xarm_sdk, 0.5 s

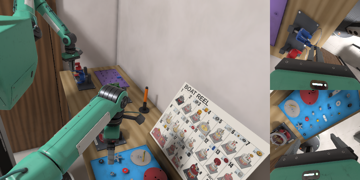R 518 -256 998, 0 0 -100, 0 -100 0, 110. L 215 513 935, 0 0 -100, -72 -69 0, 8. Base. Camera 530 -764 1536, 9 86 -50, 100 -6 8
right.set_servo_cartesian([517.6, -256.3, 998.2, -180.0, 0.1, 0.0])
right.set_gripper_position(850)
left.set_servo_cartesian([214.6, 513.4, 935.3, 180.0, 0.0, -46.2])
left.set_gripper_position(61)
base.move(0.0, 0.0, 0.0)

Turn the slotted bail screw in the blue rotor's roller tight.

right.set_servo_cartesian([517.3, -256.0, 998.4, -179.9, 0.1, 0.0])
left.set_servo_cartesian([214.6, 514.1, 935.6, 179.9, 0.1, -110.5])
left.set_gripper_position(0)
